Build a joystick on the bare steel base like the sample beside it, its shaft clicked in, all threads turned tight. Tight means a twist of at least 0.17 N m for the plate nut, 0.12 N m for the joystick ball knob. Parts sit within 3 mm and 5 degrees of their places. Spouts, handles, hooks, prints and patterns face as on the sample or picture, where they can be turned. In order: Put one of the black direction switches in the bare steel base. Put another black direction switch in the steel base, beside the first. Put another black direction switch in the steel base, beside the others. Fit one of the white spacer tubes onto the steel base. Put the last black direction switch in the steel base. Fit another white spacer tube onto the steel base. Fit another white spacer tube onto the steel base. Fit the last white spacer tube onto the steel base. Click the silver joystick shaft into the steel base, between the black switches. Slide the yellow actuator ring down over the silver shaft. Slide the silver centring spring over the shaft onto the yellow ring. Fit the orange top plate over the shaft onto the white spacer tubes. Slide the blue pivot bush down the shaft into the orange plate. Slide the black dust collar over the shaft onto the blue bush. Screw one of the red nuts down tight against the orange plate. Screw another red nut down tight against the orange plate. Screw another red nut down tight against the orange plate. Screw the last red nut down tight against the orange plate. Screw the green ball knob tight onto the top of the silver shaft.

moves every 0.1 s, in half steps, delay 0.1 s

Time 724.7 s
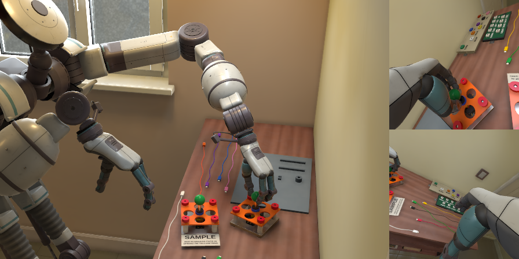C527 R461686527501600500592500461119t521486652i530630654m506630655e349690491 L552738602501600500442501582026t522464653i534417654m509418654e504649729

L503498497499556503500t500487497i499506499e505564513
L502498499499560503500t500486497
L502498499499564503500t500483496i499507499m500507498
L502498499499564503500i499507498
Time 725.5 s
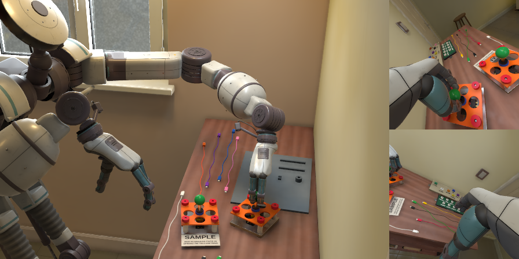C527 R461686527501600500592500461119t521486652i530630654m506630655e349691491 L553737603500600497518503598026t522464653i533417655m509418654e506671726

L497500499503478501500t501500500i500499500m500499500e498482513
L497498499502454499500t501500500
L497498499500442500500t501500500i500498500m500499500e493450534
L497498499498438501500m500499500
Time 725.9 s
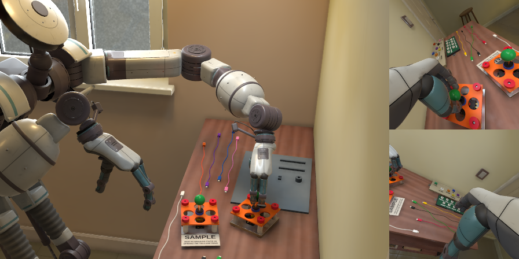C527 R461686527501600500592500461119t521486652i530630654m506630655e349691491 L553737602500600499501501600030t522467654i534416655m509417655e506669727

L498498501500438500500t500502500i500496500m500496500
L498502501500438500500t500507499i500493500m500493500
L497502499499440498500t500509499i500494500
L497502499499438498500t500506500i500498500e498482501
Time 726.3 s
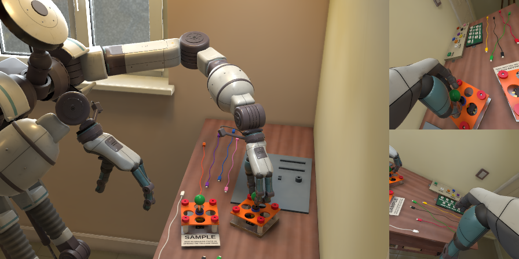C527 R461686527501600500592500461119t521486652i530630654m506630655e349690491 L552737602499600499459501591038t522470653i534411655m509412655e504658731

L497502499502436499500
L498502501502434499500
L499498498501432497500t500499500
L499500498501424497500e506490458
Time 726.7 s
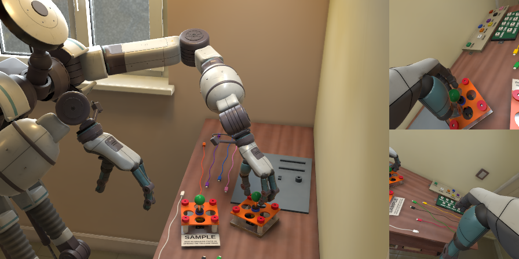C527 R461686527501600500592500461119t521486652i530630654m506630655e349691491 L552737602499600499424500565044t522475654i534410655m509410655e504655730

L497502499502418499500
L497500497502412499500e510494425
L497504497502408499500
L499502496504406499500e507498398
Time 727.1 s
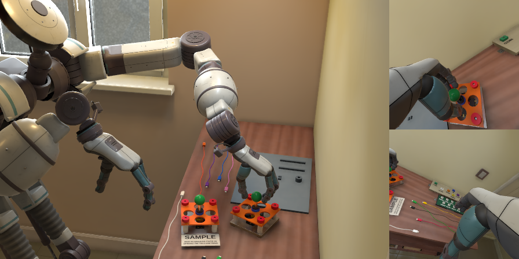C527 R461686527500600500592500461119t521486652i530630654m506630655e349690491 L552738602500600498401500513043t522474653i534410655m509410655e506654720

L499502496504404499500
L501498496504404499500e498496386
L499502498504404501500e494502392
L501498497504410501500
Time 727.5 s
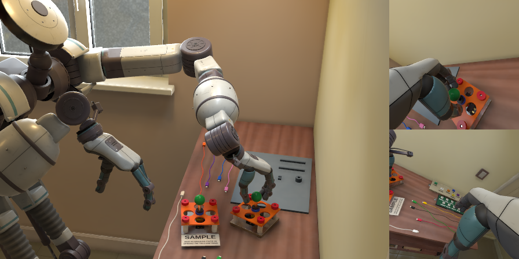C527 R461686527500600500592500461119t521486652i530630654m506630655e349691491 L552738602500600499414499450043t522474653i534410655m509410655e507654701

L502500499504416501500t500499500i500502500m500501500e490524412
L502502499503432501500i500501500e489510427
L500502500503450501500t500491499i499505499m500504499e488492443
L498502501503472501500t500498500i500502500m500502500
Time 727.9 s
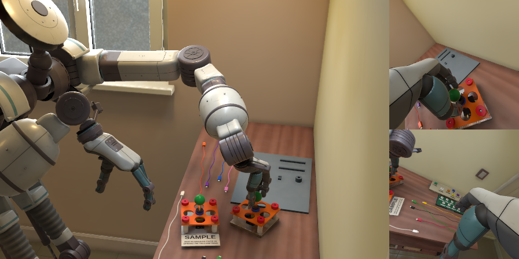C527 R461686527500600500592500461119t521486652i530630654m506630655e349690491 L553738601500600500451500413042t522473653i534412655m509411655e505657684

Lt500495499i500503499m500503499
Lt501489498i500506499m500506499
Lt500501500i500499500m501500500
L500500500i500499501m500499501
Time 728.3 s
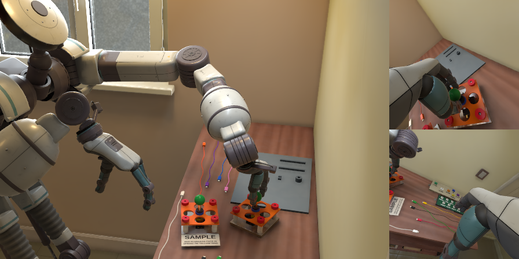C527 R461686527501600500592500461119t521486652i530630654m506630655e349691491 L552739601499600501459500409029t522465652i534416654m509416653e504656680

Lt499506501i500498501
L500498500500506500500t499503500m500502500
L500496500500518500500t500501500m500505500
L500496500500536500500
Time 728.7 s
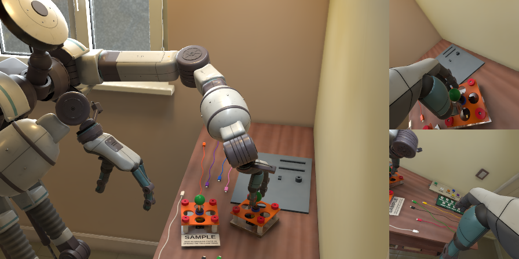C527 R461686527501600500592500461119t521486652i530630654m506630655e349691491 L552738601499600501456501410036t521471653i534413655m509415654e504656680

L500498500500556500500t500497500i500503500m500501500e505472549
L499498503500574500500t501482496i499510497m500506497
L499498503497586499500t503469491i498516495m500513494e506466585
L499500503498592501500t504466488i498518494m499516493
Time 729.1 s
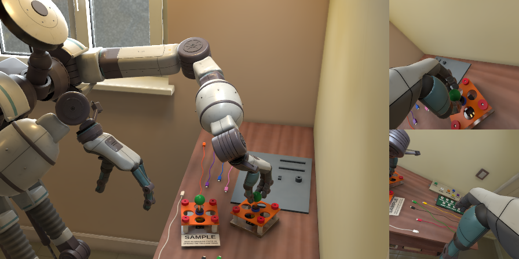C527 R461686527501600500592500461119t521486652i530630654m506630655e349690491 L552738602500600501423501436027t522464652i533417654m509418654e505651689

L499498503498594501500t503471489i498516495e502478601
L501498502498594501500t503471489i498517495m499516494
L501498504498594501500t503472491i498517496m500515495e497498605
L503500503498594501500t503475492i498516496m500514495e494502598
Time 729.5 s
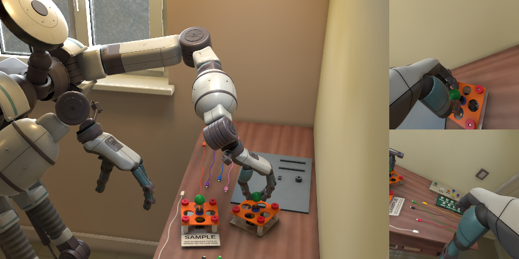C527 R461686527501600500592500461119t521486652i530630654m506630655e349690491 L552738602500600501400500496024t521463652i534417654m508419653e506647707

L503500501498590501500t503477492i498514496m500512495
L503500501496584501500t502479494i498512497m500510496e493510570
L503500501496576501500t502483496i499510498m500509497
L503500501496570501500t502485496i499509498m500508497e495510540
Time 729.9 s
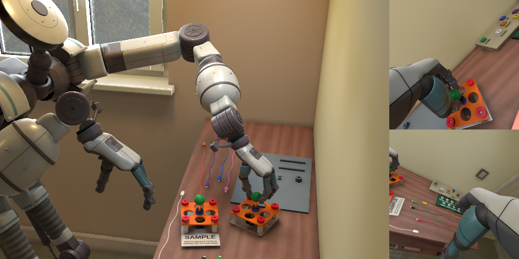C527 R461686527501600500592500461119t521486652i530630654m506630655e349690491 L552738602501600500416501554025t521464652i534418654m509419654e504648723

L504500499498564501500t502486497i499508498m500507498
L502500499498560501500t502488497i499507498m500506498
L502500499498558501500t501489497
L502502499499556503500i499506498m500505498
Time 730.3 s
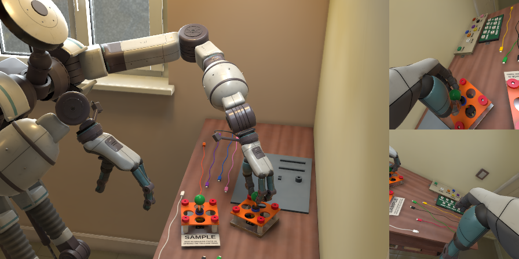C527 R461686527501600500592500461119t521486652i530630654m506630655e349690491 L552737602501600499448501585026t521465653i534418655m509418654e504650730

L502502499501560502500e506576506
L502502499500562500500t502487497
L500502500498564501500t502486496i499507498m499506497
L500500500500564500500t502484496i498508498m499507497
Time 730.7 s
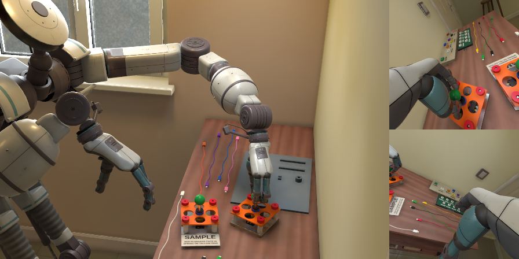C527 R461686527501600500592500461119t521486652i530630654m506630655e349691491 L553737602500600499486501599026t522465653i534418654m509419654e505663731

L500502500501558502500t502483495i498509498e507540459
L500502500501544502500t501484496i499509498m500508498
L499502498500516500500t501494498i500504499m500503499
L497502499500486500500t500501500i501500500m500499500
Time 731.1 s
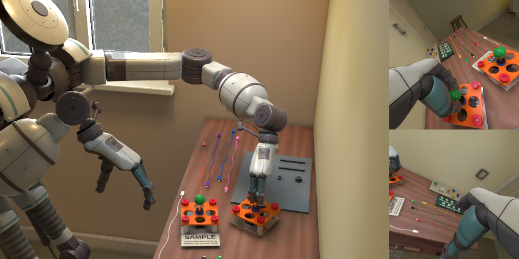C527 R461686527501600500592500461119t521486652i530630654m506630655e349691491 L553737602499600498521502598025t522464652i534418654m508419654e506671725

L498500501502460499500i500499500
L498498501500444500500t501500500i500498500m500499500e494456536
L498498501500438500500t501500500i500498500m500499500
L497498499500436500500t501502500i500497500m500497500
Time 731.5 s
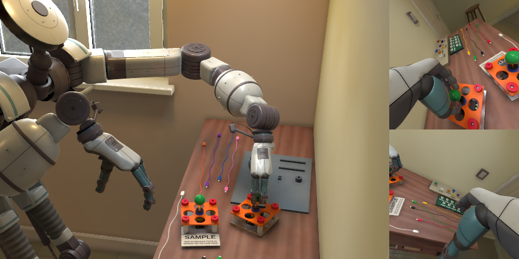C527 R461686527501600500592500461119t521486652i530630654m506630655e349691491 L553737602499600498493502600029t521467653i534416654m508417654e505668728

L497500499500438500500t501506500i500494500m500494500
L497500499499440498500t500507500m500494500
L498502501499440498500e497474503
L497502499501438497500m501498500
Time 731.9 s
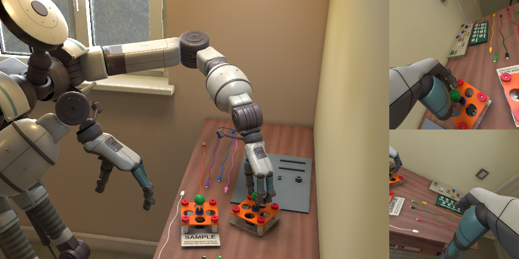C527 R461686527501600500592500461119t521486652i530630654m506630655e349691491 L552737602499600499453501588041t522472653i534411654m508412654e504657731

L498502501502434499500
L499500498501432497500
L497502499501426497500
L497502499501420497500e509494446
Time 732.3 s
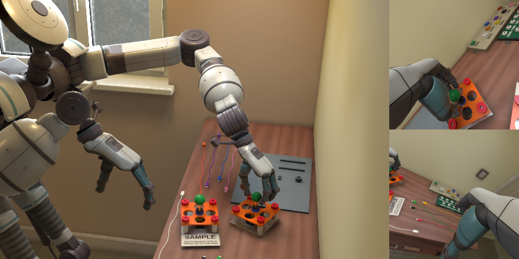C527 R461686527501600500592500461119t521486652i530630654m506630655e349691491 L552738602499600499419500558043t521474652i534410654m509410654e505655729

L497500497502414499500
L499498498502410499500e509494416
L499500496504406499500
L499500496504404499500e504500397
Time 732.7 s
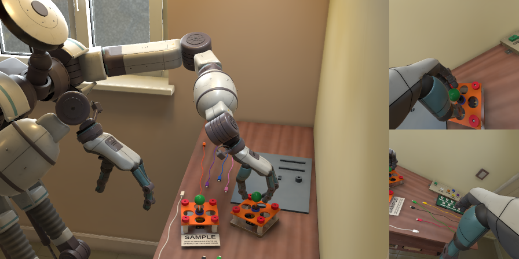C527 R461686527501600500592500461119t521486652i530630654m506630655e349691491 L552738602499600498400499502043t521474652i534410654m509410654e506654717

L499502496504404499500e500496390
L501498497504404499500e495496389
L503496497504408499500
L501500497504414501500e491522408
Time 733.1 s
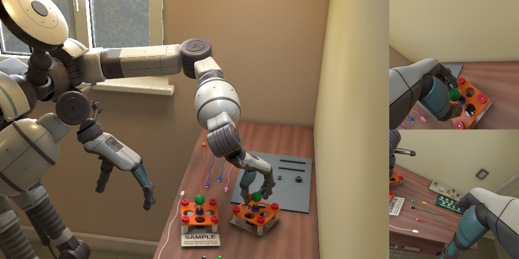C527 R461686527501600500592500461119t521486652i530630654m506630655e349691491 L552738601500600499420499440043t521474652i534410654m509410654e506654697

L502502499504428501500t500498500i499503500m500503500e489514421
L502502499504446501500t500497500i499501500m500501500e488498436
L501500502504466499500t501487498i499506499m499506499e492494458
L500500500502484499500t500499500i500501500m500501500
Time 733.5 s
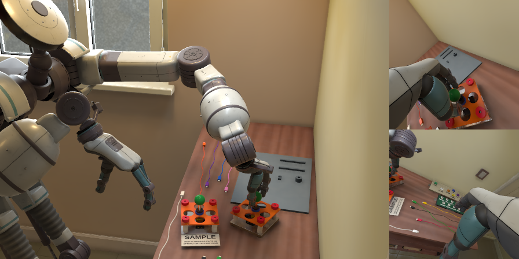C527 R461686527500600500592500461119t521486652i530630654m506630655e349691491 L552739601499600501455500411039t522472652i533412654m509412654e505657682

L501498502t500498500i500502500m500502500
Lt500492499i500505499m500505499
Lt501489498
L500500500500502500500t500503501i500499501m500500501
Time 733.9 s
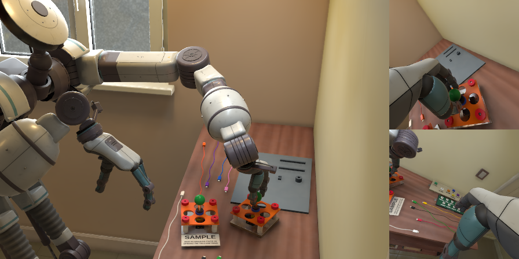C527 R461686527501600500592500461119t521486652i530630654m506630655e349691491 L552739602499600501458501409029t522465652i533416654m509417653e504657680

L500498500500514500500t500499500i500500501m500500501
L500496500500530500500t501485497i499507499m500507498e502480525
L500496500500550500500t503471491i498515496m499514495
L498496501498568501500
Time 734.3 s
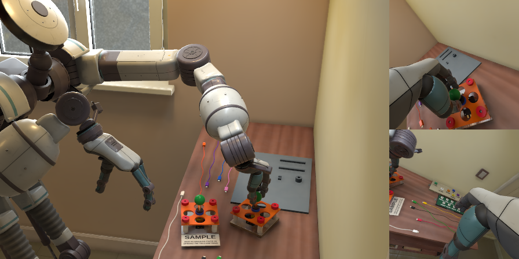C527 R461686527501600500592500461119t521486652i530630654m506630655e349691491 L552738601499600501446501416026t522464652i533416654m509417654e504655682

L499496503497584499500t502478493i499513497e508468582
L499496503497592499500t502477493m500513496
L499496503500594500500t502476492i499514496m500513495e502474601
L501498504498594501500t502477492i498513496
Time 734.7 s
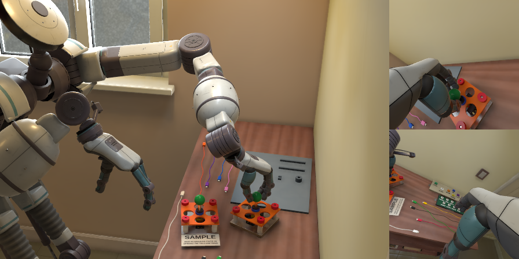C527 R461686527501600500592500461119t521486652i530630654m506630655e349691491 L552738602500600501409501459025t522463652i534417655m509418654e506649696

L501498504498596501500t502479494i498511497m500511496e497492601
L503498503498596501500t502481494i499510497m500510496
L503496501498592501500t501482495i499509498m500509497e492502587
L503498501496586501500t501483495
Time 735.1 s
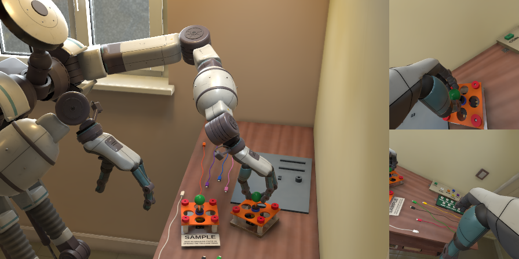C527 R461686527501600500592500461119t521486652i530630654m506630655e349690491 L552738602501600501403500524025t522463652i534417654m509418654e505648715

L504498501496578501500t501484496i499508498e493506558
L504498501496572501500t501485496m500508497
L502498499498566501500
L502498499498560501500t501486496i499507498
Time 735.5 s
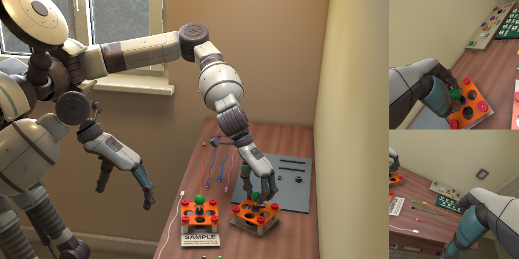C527 R461686527501600500592500461119t521486652i530630654m506630655e349691491 L552738602501600500429501571026t522464653i534417654m509418654e504649727

L502498499499558503500m499507497
L501498497499556503500
L501498497499558503500e505564507
L501498497498562501500t501484496
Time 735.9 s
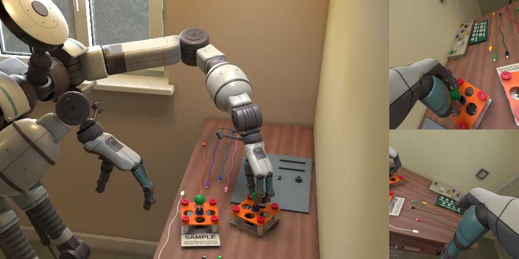C527 R461686527501600500592500461119t521486652i530630654m506630655e349691491 L553738602500600499462501593026t522464653i534418654m508419654e504654731

L502498499498564501500
L500498500498566501500t501483495i499508498m500508497
L499500498501560502500
L499500498501548502500
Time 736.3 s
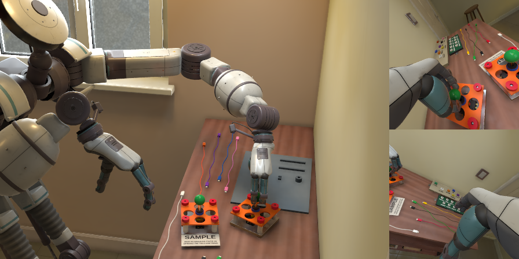C527 R461686527501600500592500461119t521486652i530630654m506630655e349690491 L553738603500600498506502600025t522464653i534417654m508419654e505668729

Lt501492498i499504499m500504499
L497498499500496500500t500499500i500499500m500499500
L497498499502468499500t500501500e496474525
L498496501502448499500i500499500m500499500
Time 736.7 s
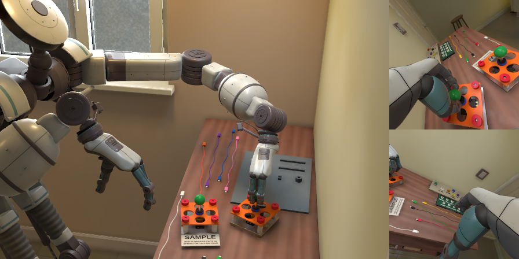C527 R461686527501600500592500461119t521486652i530630654m506630655e349690491 L553738602499600498516502599028t521466653i534417654m508418654e506672725

L497496499500438500500t501500500i500499500m500499500e493444534
L497498499500436500500t501500500i500498500m500498500
L497500499500438500500t501504500i500495500m500495500
L497502499499440498500t501507500i500494500m500494500
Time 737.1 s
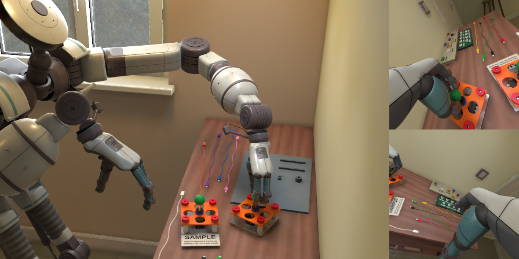C527 R461686527501600500592500461119t521486652i530630654m506630655e349690491 L553737602499600499475501597031t521467653i534415654m508416654e505662730

L497502499499440498500t500508500i500496500m500495500e497470503
L498502501499438498500t500504500e499488498
L498504501500436500500
L498500501502434499500m501499500
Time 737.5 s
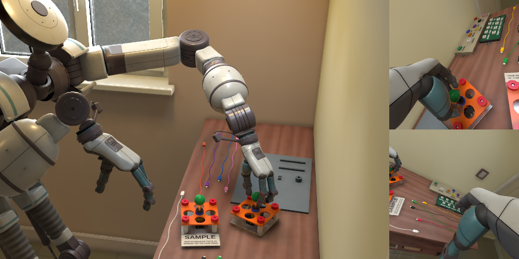C527 R461686527501600500592500461119t521486652i530630654m506630655e349691491 L552738602499600498437501578043t522474653i534410654m508411654e504656731

L498500501502428499500
L499500498501422497500
L499500496503416497500e509492435
L499502496504412499500
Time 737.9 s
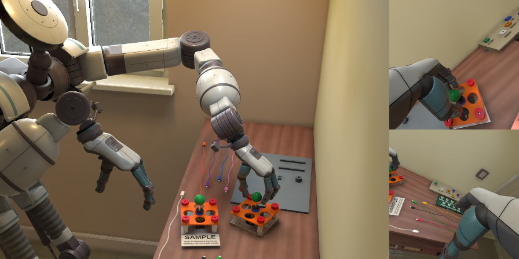C527 R461686527501600500592500461119t521486652i530630654m506630655e349690491 L552738602499600498407500537044t522474653i534410654m509410654e505655726

L499500496504406499500e508490402
L499500496504404499500
L499498496504404499500e502504391
L499500498504404501500e496498391
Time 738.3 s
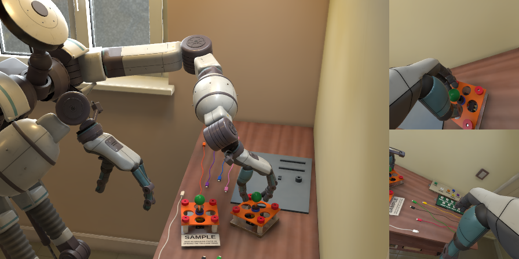C527 R461686527500600500592500461119t521486652i530630654m506630655e349691491 L552738602500600499403499474044t522474653i534410654m509410654e507655709

L499500498504406501500
L502500499504412501500e492516403
L500504500504422501500t500498500i500502500m500502500
L503502501504440501500t500499500i499500500m499500500e490506434
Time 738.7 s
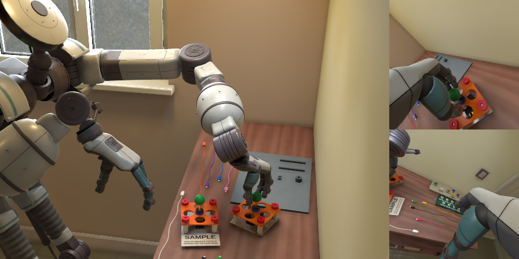C527 R461686527500600500592500461119t521486652i530630654m506630655e349691491 L552738601500600499437499422044t522474653i534410654m509410654e506657690

L500502500503460501500t500490498i499505499m499504499e490490453
L500498500502480499500t500499500i500501500m500501500
Lt500498500i500501500
Lt501489498i500505499m500506499
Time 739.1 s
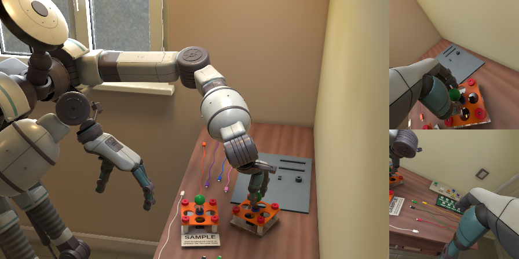C527 R461686527501600500592500461119t521486652i530630654m506630655e349691491 L552739601500600501459500409036t522469652i533413654m509412654e504657680

Lt500501501i500501501m500501501
Lt500497500i500502500m500502500
L500500500500510500500t501488498i499506499m500505499
L500498500500524500500t503471491i498516496m499514495
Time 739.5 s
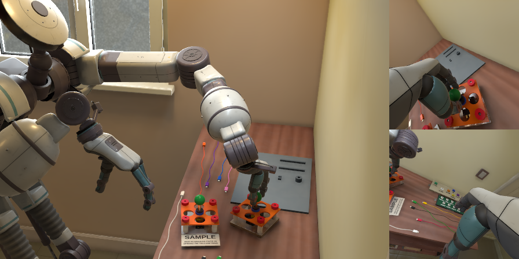C527 R461686527501600500592500461119t521486652i530630654m506630655e349691491 L552739601500600501458501409032t522467653i534415654m509415654e504657680

L501496502500544500500t503466488i498518495m499517494e504476537
L499496503500564500500t503470488m499514494
L499496503500580500500t503470489i498517495m500514495
L499496503498590501500t502473491i498516496m500513496e506468589
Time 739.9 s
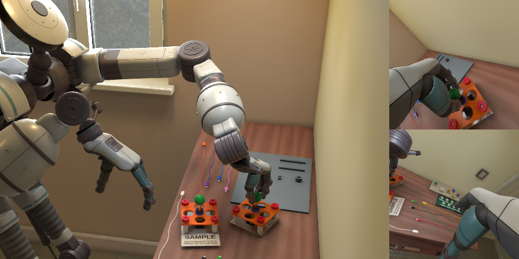C527 R461686527501600500592500461119t521486652i530630654m506630655e349691491 L552739601500600501430501429024t522462652i533417654m508418653e505653686

L499496504498594501500t502475492i498515496m500512496
L501496504498596501500t502477492i499513496m500510496
L501496504498596501500t501481494i499511497m500509497e498492604
L503496503498596501500t501484495i499509497m500507497
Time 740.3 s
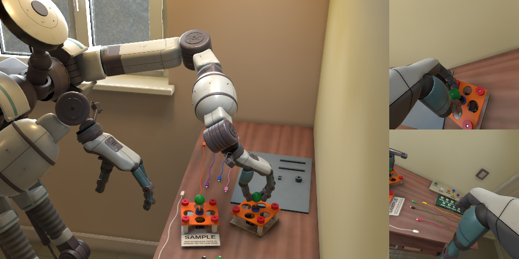C527 R461686527501600500592500461119t521486652i530630654m506630655e349691491 L552738602500600501401500486025t522463652i534417654m509418654e506649705

L503496501498592501500t500486496i499508498m500506498e492498592
L503496501496588501500
L503496501496582501500t500485496e492506567
L504496501496574501500t501484496i499509498
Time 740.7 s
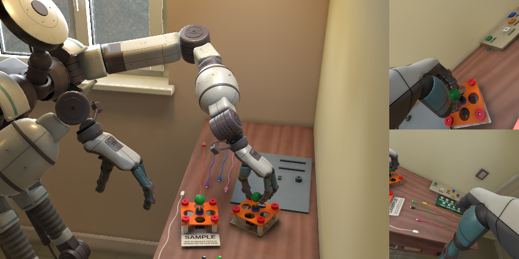C527 R461686527501600500592499461119t521486652i530630654m506630655e349690491 L552738602500600501412500547026t522464652i534417654m509418654e505648722

L504496499496568501500
L502496499498562501500t501482495i499510498m500508497e497510522
L502496499498560501500
L502496499498558501500t501483496m500507498
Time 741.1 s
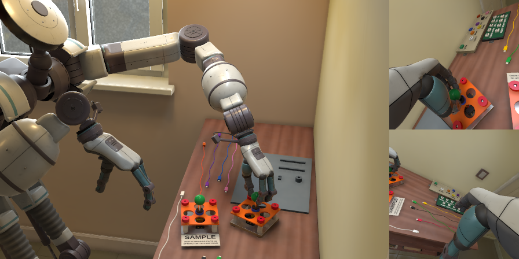C527 R461686527501600500592500461119t521486652i530630654m506630655e349691491 L552738602501600500443500582025t522464653i534418654m509418654e504651729

L501498497497558503500t501485496i498508498e505568513
L501498497499560503500t501486496m499506498
L502498499499562503500t501487496i499507498
L501498497500564500500t501488497i499507498m500504498
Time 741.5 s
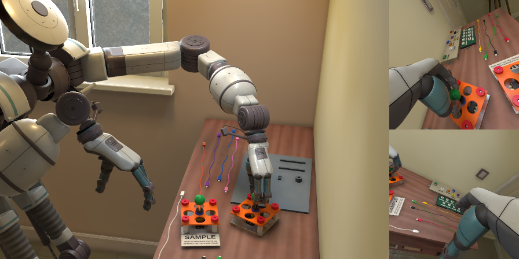C527 R461686527501600500592500461119t521486652i530630654m506630655e349691491 L553738602500600499480501598026t522464653i534418655m509419654e505661731

L500498500498562501500
L500498500501552502500t500487496
L500500500501534502500t500491498i499504499m500503499
L497498499500504500500t500498500i500501500m500501500
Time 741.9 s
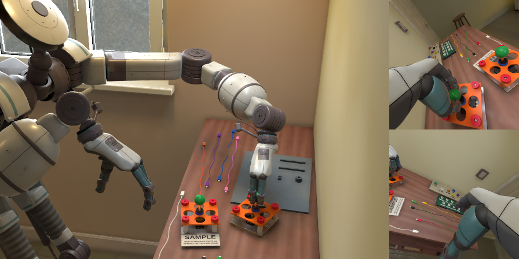C527 R461686527501600500592500461119t521486652i530630654m506630655e349691491 L553738602499600498519502598026t522465653i534418654m509418654e506672726

L497498499500476500500t500501500i500499500m499500500e498480518
L497496499500452500500
L498496501500440500500t501501500i500499500m500499500
L496498501500436500500i500499500
